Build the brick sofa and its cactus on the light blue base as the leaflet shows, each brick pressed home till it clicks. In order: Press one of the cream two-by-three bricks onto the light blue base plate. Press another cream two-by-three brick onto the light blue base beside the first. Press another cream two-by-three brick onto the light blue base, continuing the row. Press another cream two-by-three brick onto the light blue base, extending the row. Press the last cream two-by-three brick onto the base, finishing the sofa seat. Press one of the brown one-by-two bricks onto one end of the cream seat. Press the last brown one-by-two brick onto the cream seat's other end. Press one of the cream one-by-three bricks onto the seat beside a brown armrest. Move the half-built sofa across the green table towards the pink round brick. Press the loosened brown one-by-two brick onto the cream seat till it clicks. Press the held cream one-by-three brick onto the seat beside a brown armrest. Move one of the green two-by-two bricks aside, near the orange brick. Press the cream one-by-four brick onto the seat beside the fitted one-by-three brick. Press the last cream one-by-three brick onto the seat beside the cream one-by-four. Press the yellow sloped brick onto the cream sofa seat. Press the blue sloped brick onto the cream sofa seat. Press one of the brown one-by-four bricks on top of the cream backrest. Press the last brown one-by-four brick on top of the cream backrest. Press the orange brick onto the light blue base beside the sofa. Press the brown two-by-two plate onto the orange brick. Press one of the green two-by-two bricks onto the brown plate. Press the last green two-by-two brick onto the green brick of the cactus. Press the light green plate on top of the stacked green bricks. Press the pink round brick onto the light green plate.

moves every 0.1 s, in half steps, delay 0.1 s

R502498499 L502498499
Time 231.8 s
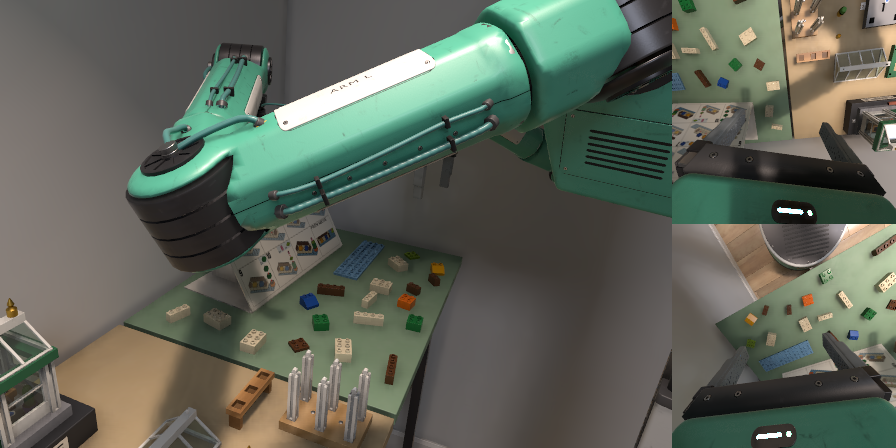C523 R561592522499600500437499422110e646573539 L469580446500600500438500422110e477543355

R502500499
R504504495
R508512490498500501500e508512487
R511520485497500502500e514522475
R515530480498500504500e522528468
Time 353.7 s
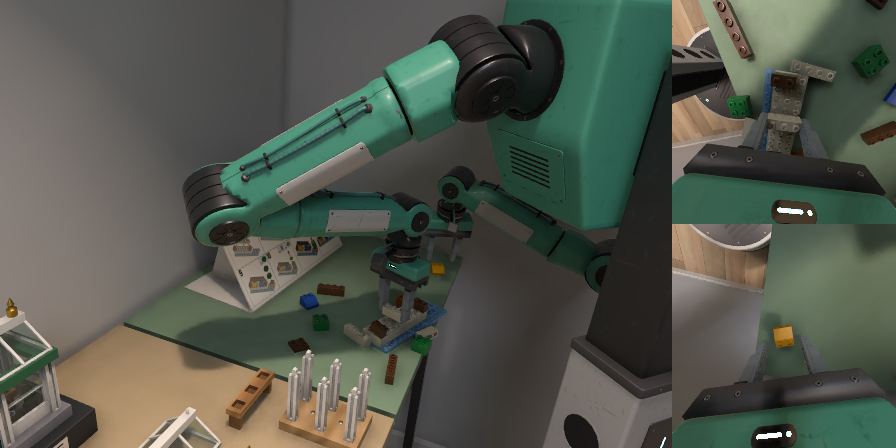C523 R578642544499598521400500496049e656615490 L542643475500600500429500570047e466570425

R458488412492408499500 L449434518500470500500
R449498392489390495500 L417454528500452500500
R446500387491382494500 L393478535500438500500
R444500385492380491500 L382494541500432500500
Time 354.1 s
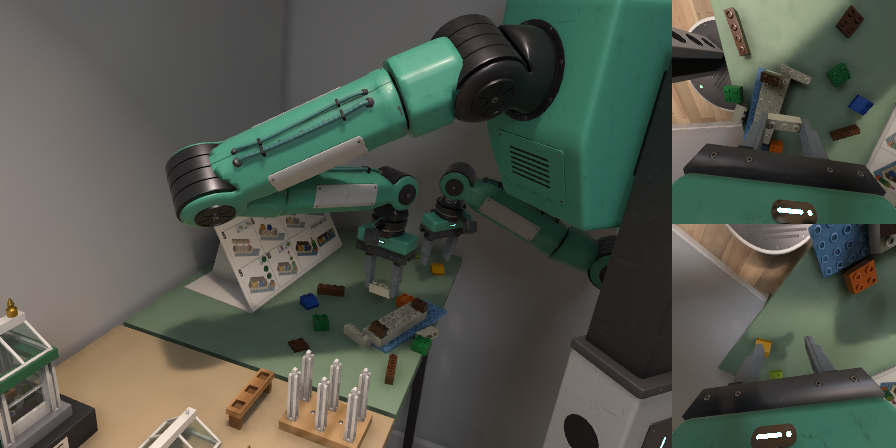C523 R570638529491599513418501443059e659615494 L531631478500600500415500553047e461560420

R447500386493380490500 L380498542500430500500
R447498386493380490500 L385500538501432502500
R444498385496380491500 L395502534501438502500
R447500388499384491500 L421504526500454500500
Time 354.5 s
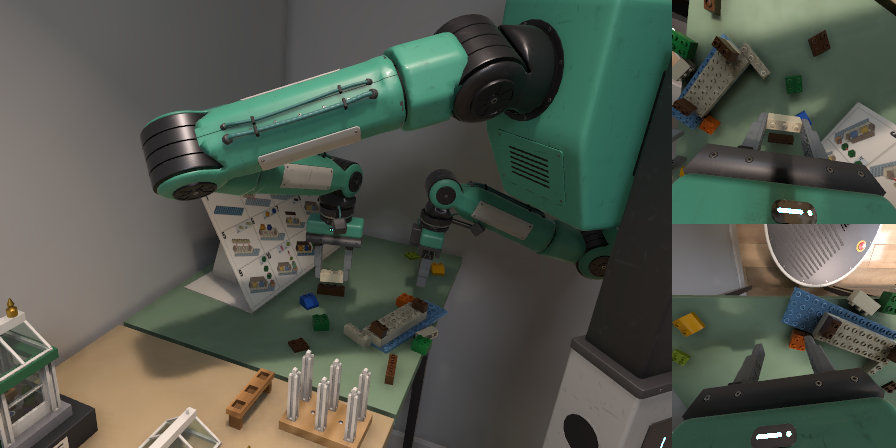C523 R558639505492600502491501400059e652612504 L506631487500600500400500506047e457549413

R448506395500390490500 L447506518500470500500
R461510415501412492500 L474504508501484502500
R473512441502438496500 L494500502
R489508471500468500500
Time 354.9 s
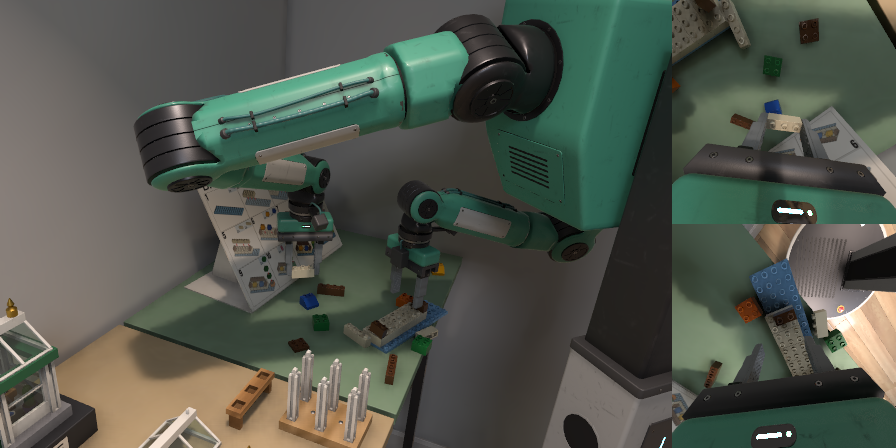C523 R548640483500600500563500422059e636606509 L493632491500600500402500481047e456546411

R498502490
hold
hold
R500514497
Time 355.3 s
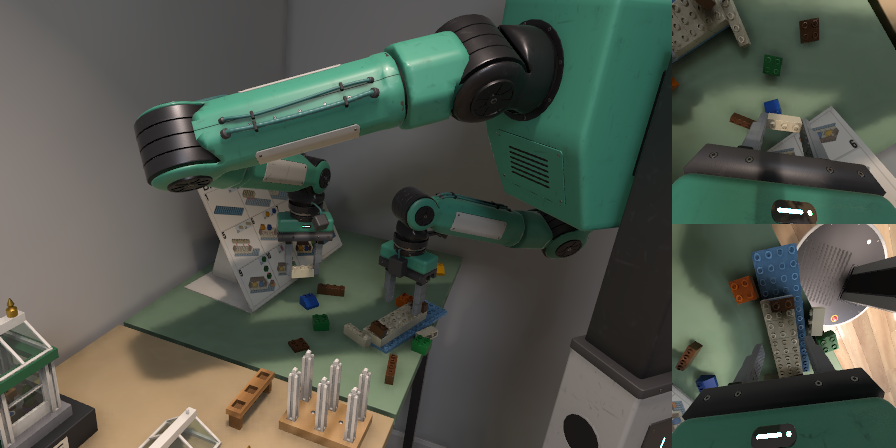C523 R546641480500600500573500432059e633605509 L493632491500600501402500481047e456546411

R500528497
R503536498500500503500
R503534498
R504526499 L503498500
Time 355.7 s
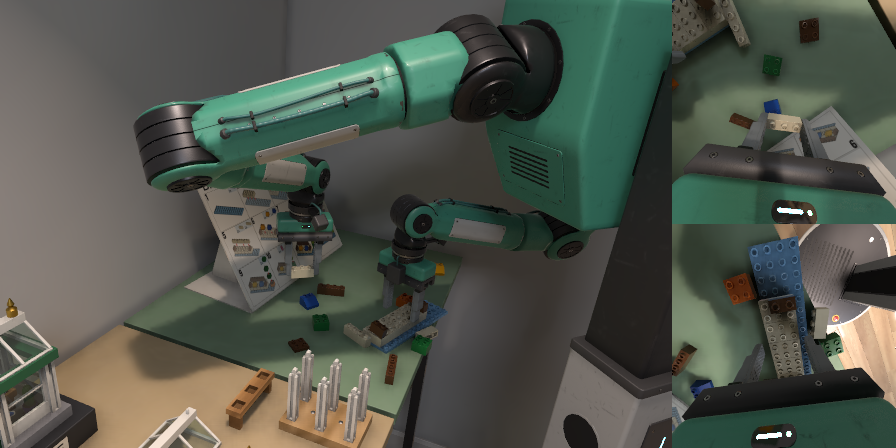C523 R546646480499600500573500432059e634605509 L493632491500600501402500481047e456546411

R502516499
R502508499
R502502499
hold
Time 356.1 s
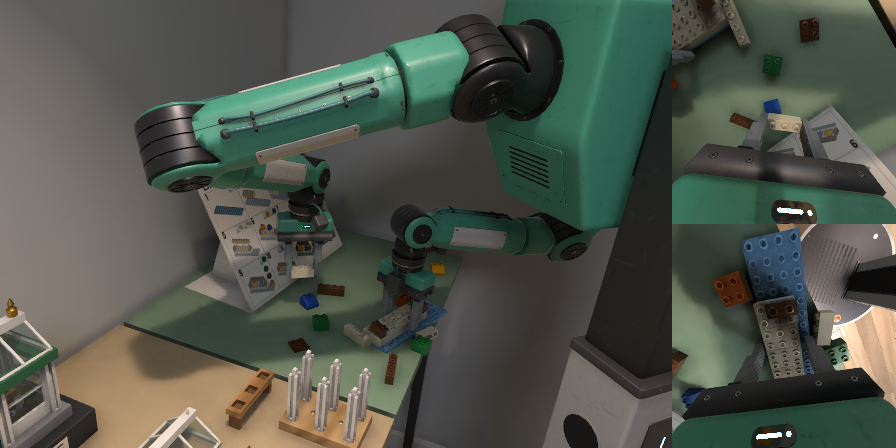C523 R546651479499600500573500432059e635606508 L493632491500600500402500481047e456546411

R503498500500500500477
hold
hold
hold
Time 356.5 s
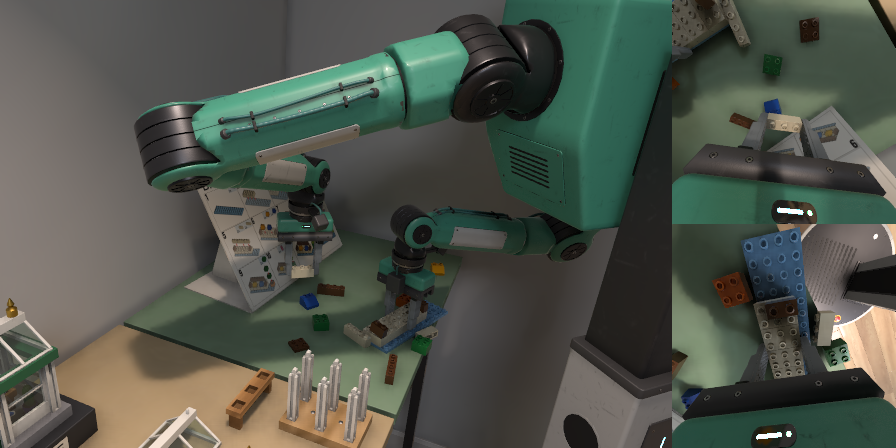C523 R546651480499600499573500432047e635606508 L493632491500600501402500481047e456546411

R502498499
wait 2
R503486500
R504474499
R506460501
R503454505
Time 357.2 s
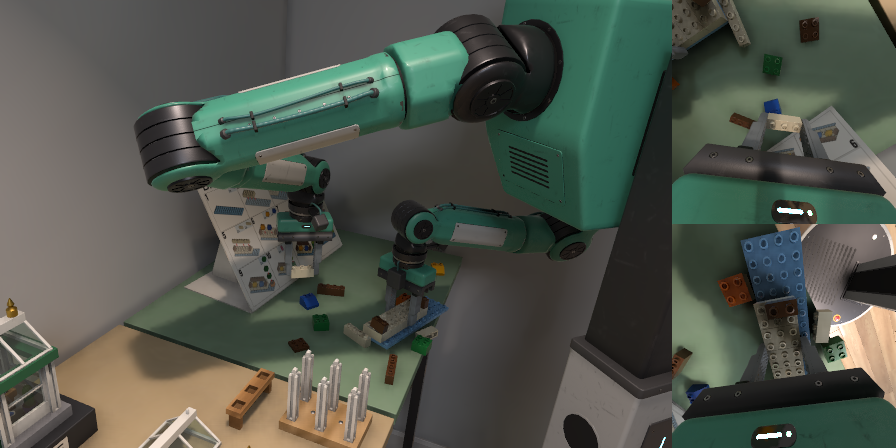C523 R546647480499600500573501432047e635606509 L493632491500600500402500481047e456546411

R496460522500496500500
R489472544500494500500
R483486573500490500500
R478496591500488500500
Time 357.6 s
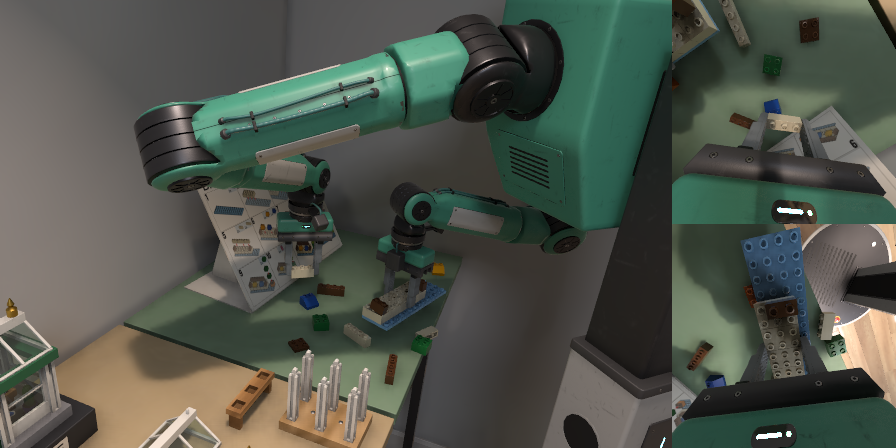C523 R544640486499600499575500434047e633604512 L493632491500600501402500481047e456546411

R475500600500486500500
R473500604500486500500
R473500604500486500500
R475500600500486500500
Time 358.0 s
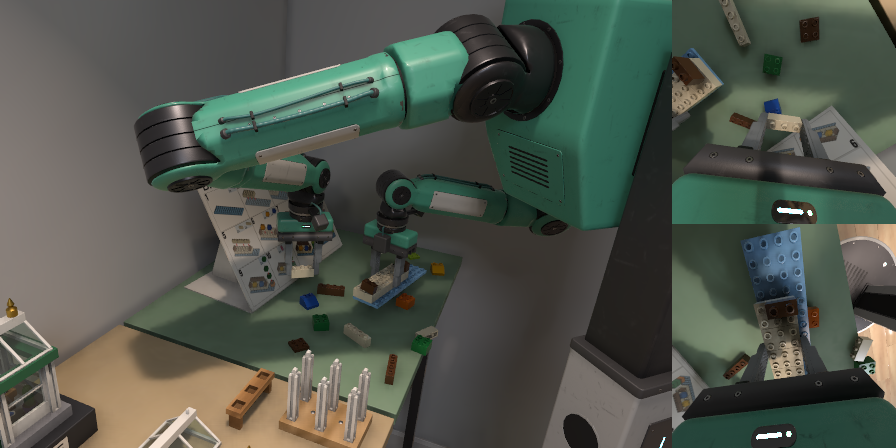C523 R538641508500600499582500442047e631597523 L493632491500600500402500481047e456546411

R473500602501484502500
R474498603501484502500
R474498603501486502500
R473500602501486502500
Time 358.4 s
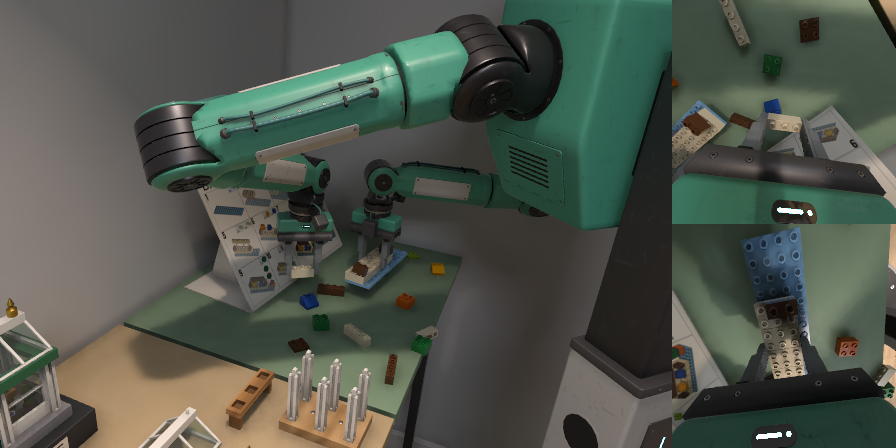C523 R532642530500600499588500452047e627590531 L493632491500600501402500481047e456546411

R475506598501486502500
R477514589501488502500
R485532559500492500500
R496544525
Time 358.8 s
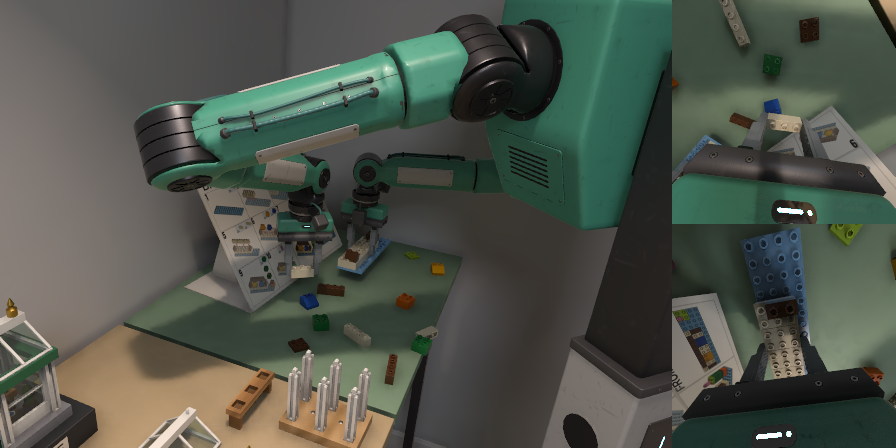C523 R527644549500600499592500461047e620581536 L493632491500600500402500481047e456546411

R501536504
R504518499
R503504498501500502500
hold
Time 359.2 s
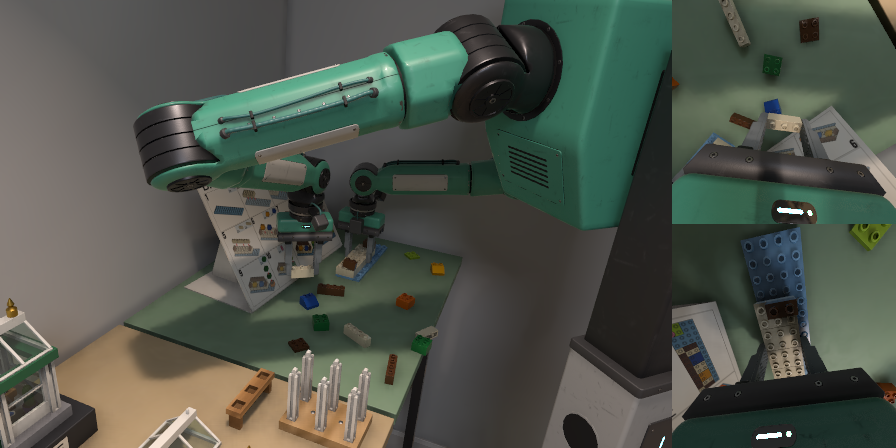C523 R526651551500600500592500461047e617581535 L493632491500600501402500481047e456546411

hold
R502500499500500500510
hold
R503498498
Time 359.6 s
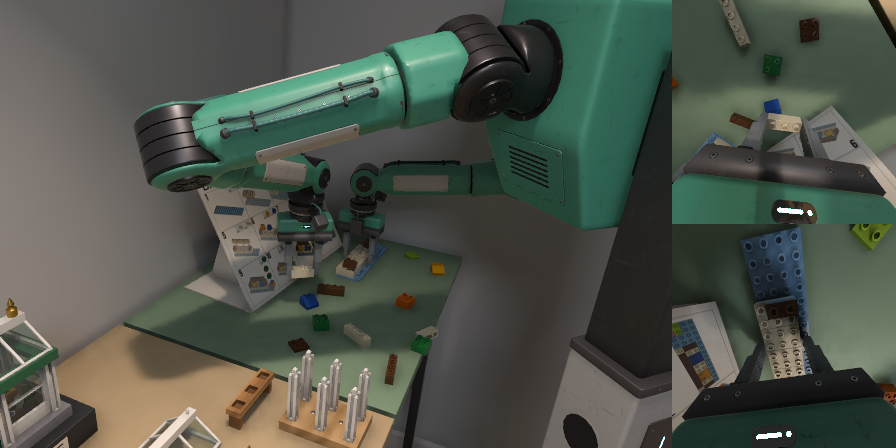C523 R526651551500600500592500461057e618581535 L493632491500600500402500481047e456546411

hold
hold
hold
R502480499
R501458494
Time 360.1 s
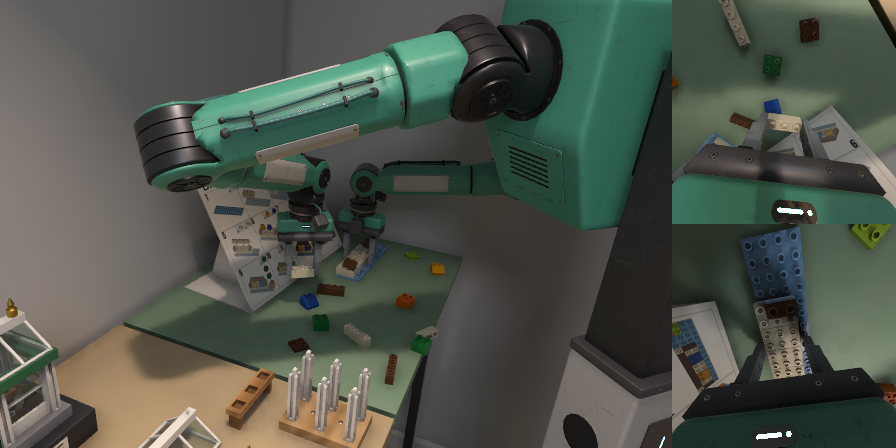C523 R526651551500600500592500461057e618581535 L493632491500600501402500481047e456546411

R496434481
R491424460
R481444430
R474476411
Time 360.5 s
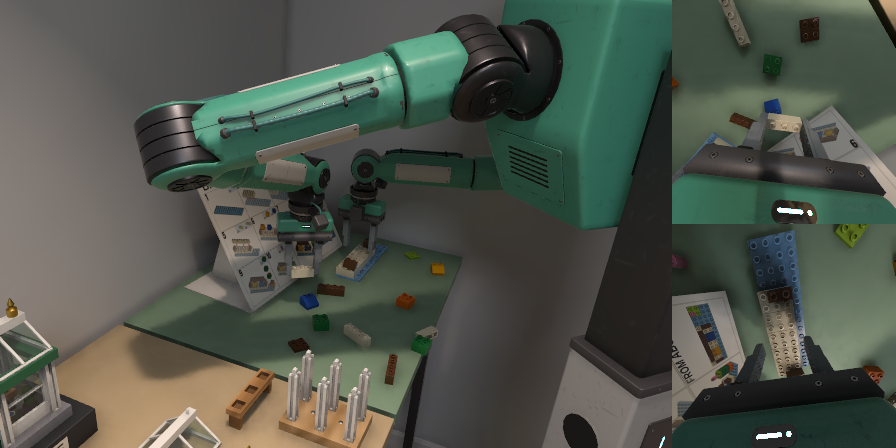C523 R525639547499600500592501461057e619580537 L493632491500600500402500481047e456546411

R478500420500500497500
R486506444
R495506472
hold
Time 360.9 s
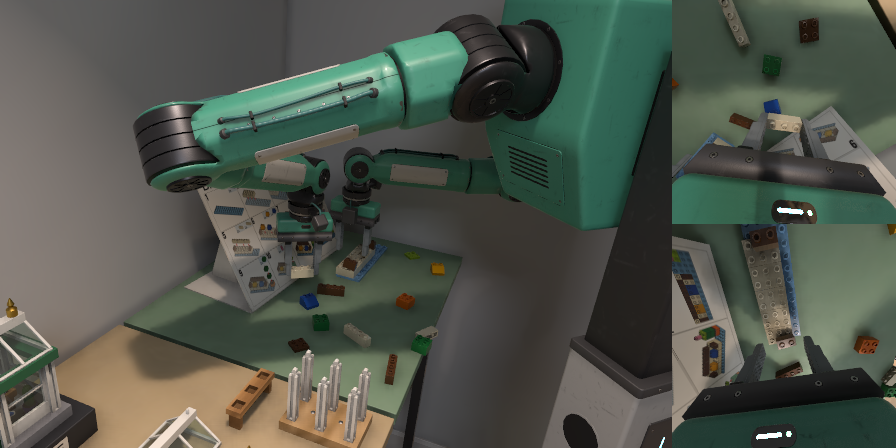C523 R520637532500600500592500461057e614582531 L493632491500600501402500481047e456546411

hold
hold
R502508499500500503491
R502520499
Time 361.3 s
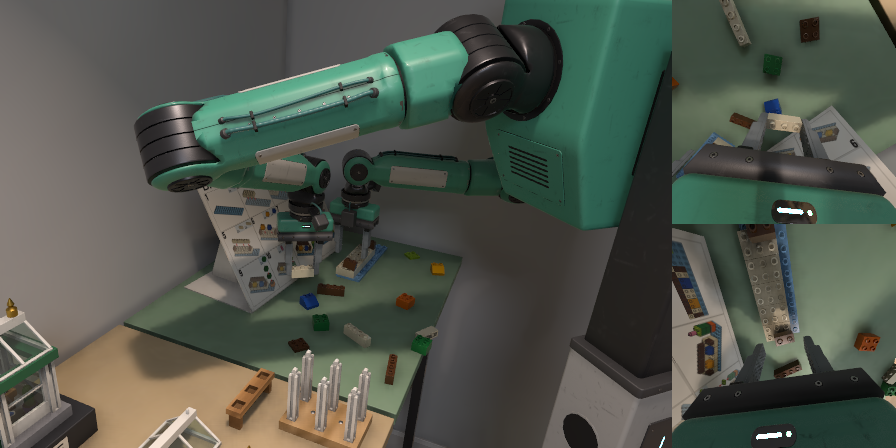C523 R520638531500600500592500461057e614582530 L493632491500600500402500481047e456546411

R503530500
R502530499
R502522499
R502512499
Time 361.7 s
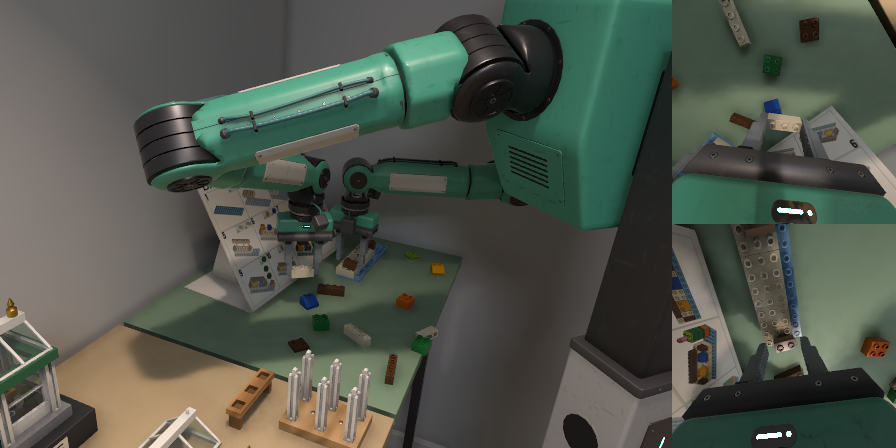C523 R520643531499600500592500461048e614583529 L493632491500600500402500481047e456546411

hold
R503500498
R503498498501500502473
hold
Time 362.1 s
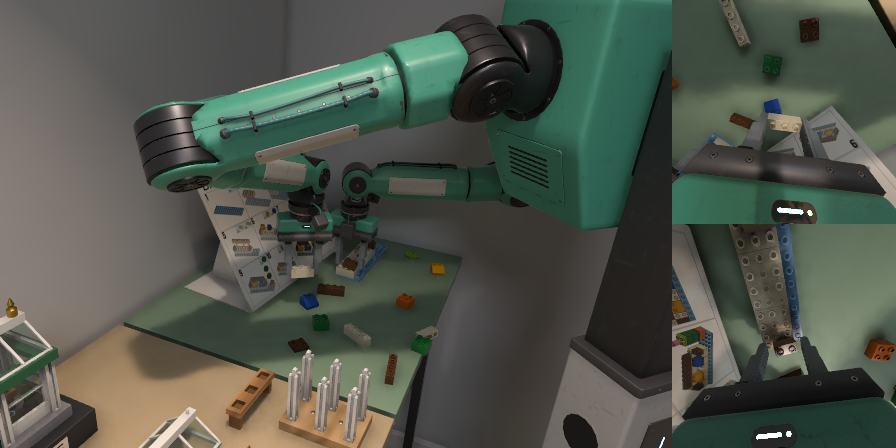C523 R520645531499600500592500461048e614584528 L493632491500600500402500481047e456546411

R503498500500500500500
hold
hold
hold
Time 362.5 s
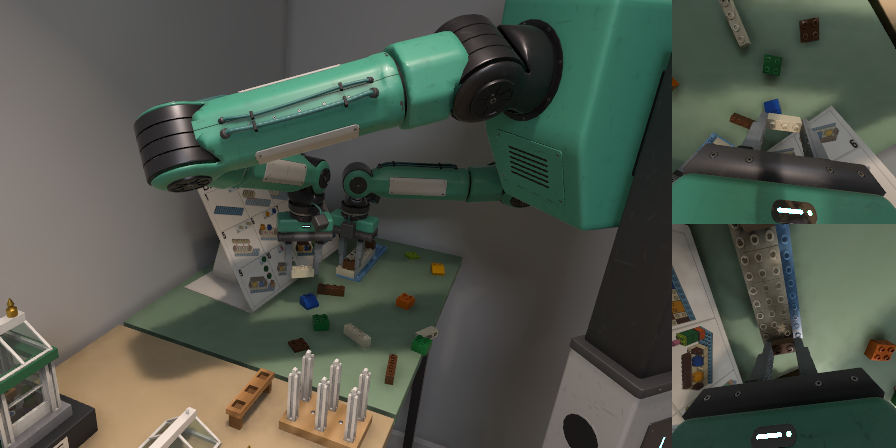C523 R520645531499600500592501461030e614584528 L493632491500600501402500481047e456546411

R503508498
R503514498
R504516499
hold
R504510499
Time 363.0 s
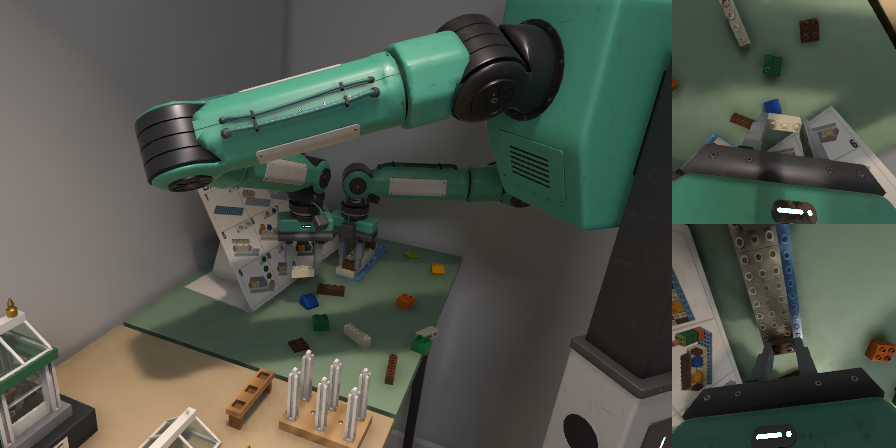C523 R520646531499600500592501461030e613583528 L493632491500600501402500481047e456546411

R503504500
R502502499
hold
R503502498
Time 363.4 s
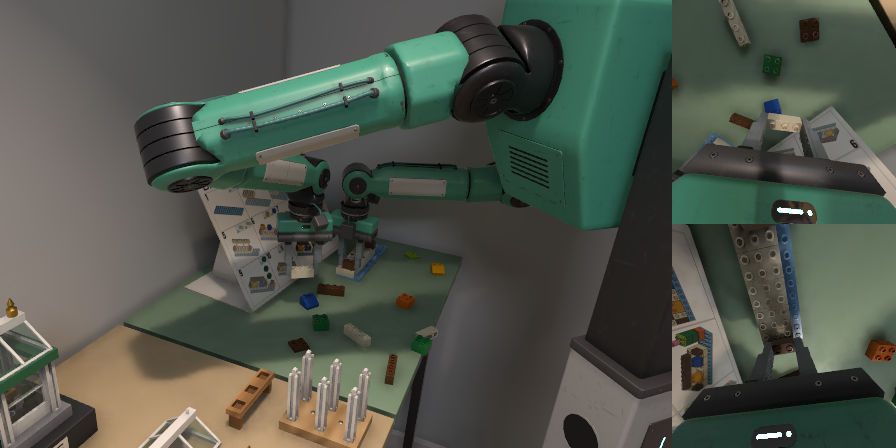C523 R520646531499600500592501461030e614584528 L493632491500600500402500481047e456546411

hold
hold
R503498498506500498500
R502492499511500495500
R502484499
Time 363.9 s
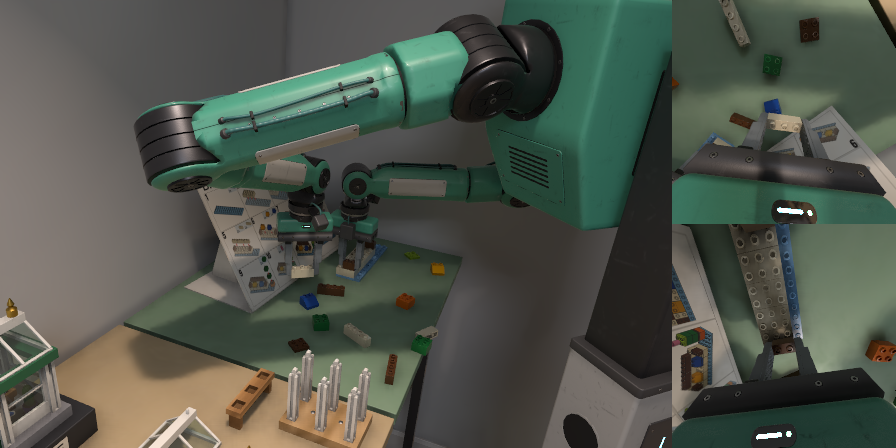C523 R520646531500600503592501461030e614584528 L493632491500600500402500481047e456546411

R500480497
R503486498
hold
hold
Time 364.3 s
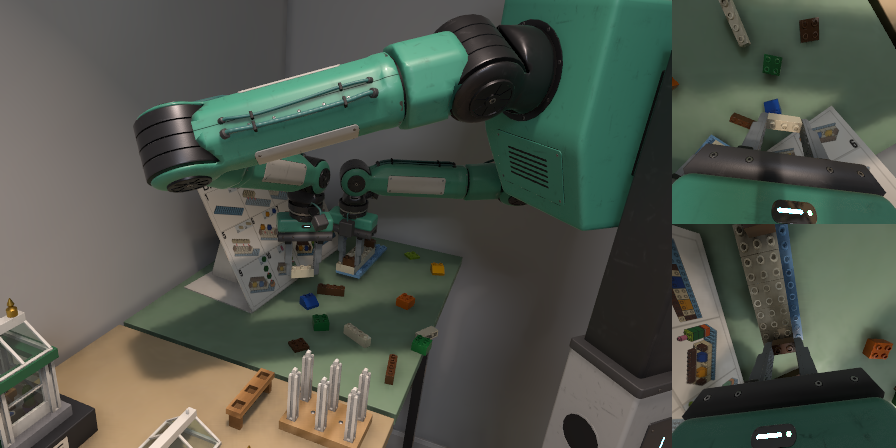C523 R520643531502600505592501461030e613583528 L493632491500600500402500481047e456546411

R502496499
hold
hold
hold
Re495492503
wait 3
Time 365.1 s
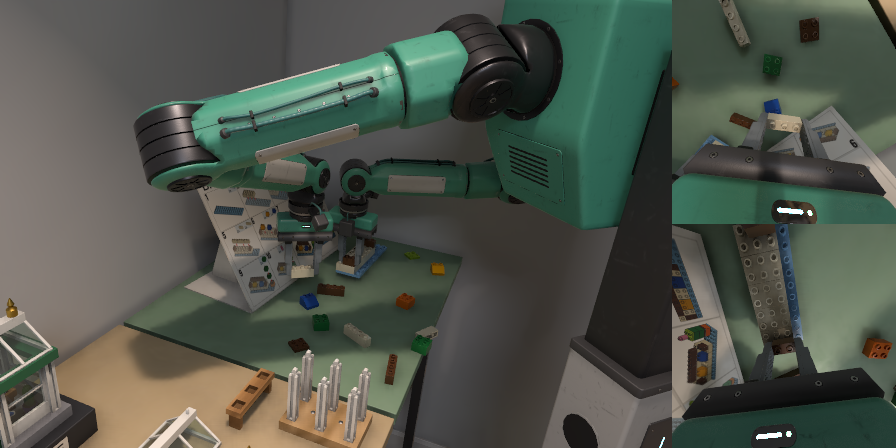C523 R520643531502600505592501461030e612582529 L493632491500600501402500481047e456546411

R503506498
R503514498
R503516498
R503510500
